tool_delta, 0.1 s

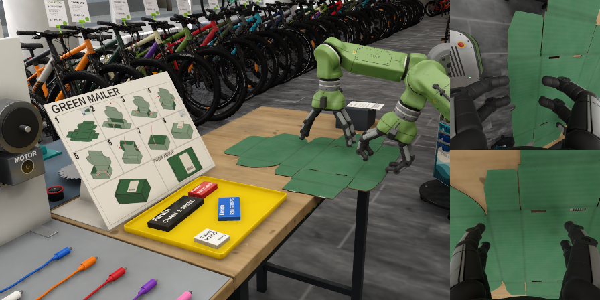R 294 460 1376, 0 100 0, 85 0 -53, 126, tips 18 -74 147, 18 74 147, -18 74 147, -18 -74 147. L 383 468 1166, -32 93 20, -79 -38 49, 48, tips 18 32 133, 18 -31 130, -18 -31 130, -18 31 130. Base. Camera 1341, -1 34 94, 100 4 0

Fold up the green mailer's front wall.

R500500500t500500500i500500500m500500500r500500500 L500500500500500500501t500500498i500499500m500498500r500501500 B500500500
